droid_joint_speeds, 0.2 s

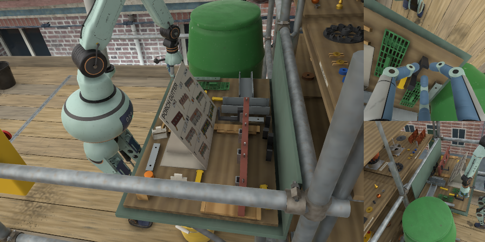R joints -44 28 125 -9 24 -34, 274 277 104, 0 0 -100, 7 100 0, 25, tips 0 -21 147, 18 10 147, -18 10 147. Torso joints 310. Base. Camera 619 -947 879, -21 73 -65, 98 18 -11

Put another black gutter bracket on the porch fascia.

[0.02, 0.05, 0.00, -0.01, -0.05, 0.00, 0.82, 0.000, 0.000, 0.000, 0.000, 0.000, 0.000, 0.000, 0.000, 0.000, 0.000, 0.000, 0.000, 0.00]
